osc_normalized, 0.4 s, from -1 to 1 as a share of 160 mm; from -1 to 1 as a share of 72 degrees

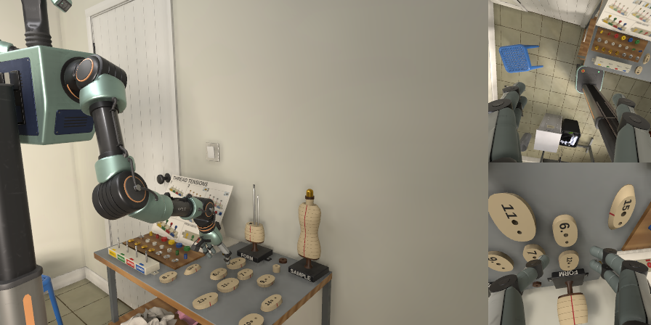R 389 -369 71, 44 3 -90, 15 98 11, 60, tips 0 -39 146, 12 38 147, -12 38 147. L 314 327 548, 0 0 -100, 0 -100 0, 126, tips 0 75 145, 12 -74 147, -12 -74 147. Base. Camera -498 -995 591, 85 50 -16, 50 -87 -2

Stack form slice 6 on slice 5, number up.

[-0.005, -0.002, -0.019, -0.002, 0.001, 0.005, 0.05, 0.000, 0.000, 0.000, 0.000, 0.000, 0.000, 0.000, 0.000, 0.000, 0.000, 0.000, 0.000, 0.000, 0.000, 0.000, -1.00, 0.000, 0.000, 0.000, 0.000, 0.000, 0.000, 0.000, 0.000, 0.000, 0.000, 0.000, 0.000]
